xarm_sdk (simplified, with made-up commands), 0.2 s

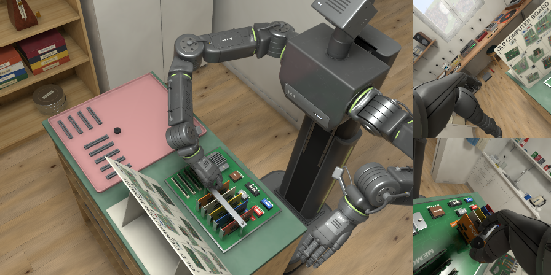R 497 -20 109, 0 0 -100, -34 94 0, 36, tips 14 14 104, 19 63 105, 5 62 104, -8 34 54, -18 32 49. L 500 364 340, 0 0 -100, -100 0 0, 81, tips 13 10 103, 18 -89 104, 3 -90 105, -11 -90 102, -24 -88 86. Base. Camera 970 502 1202, -41 -48 -78, -79 61 4
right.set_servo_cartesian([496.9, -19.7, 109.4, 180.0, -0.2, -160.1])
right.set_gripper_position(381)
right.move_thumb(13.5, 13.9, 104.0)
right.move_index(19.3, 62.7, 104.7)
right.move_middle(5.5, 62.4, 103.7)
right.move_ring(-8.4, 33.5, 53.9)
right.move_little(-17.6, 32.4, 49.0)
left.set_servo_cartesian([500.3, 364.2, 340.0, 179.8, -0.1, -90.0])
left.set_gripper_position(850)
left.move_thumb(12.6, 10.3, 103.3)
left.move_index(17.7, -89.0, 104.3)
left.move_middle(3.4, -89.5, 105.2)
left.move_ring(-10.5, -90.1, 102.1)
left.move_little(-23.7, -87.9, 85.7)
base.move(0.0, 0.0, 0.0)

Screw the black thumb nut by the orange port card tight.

right.set_servo_cartesian([500.2, -26.7, 109.1, 179.9, -0.1, -160.0])
right.set_gripper_position(130)
right.move_thumb(13.5, 26.4, 101.5)
right.move_index(19.3, 58.7, 104.2)
right.move_middle(5.0, 59.4, 103.1)
right.move_ring(-8.4, 33.5, 52.8)
right.move_little(-16.9, 32.4, 48.0)
left.set_servo_cartesian([500.5, 363.6, 340.1, 179.9, 0.0, -90.0])
base.move(0.1, 0.1, 0.0)
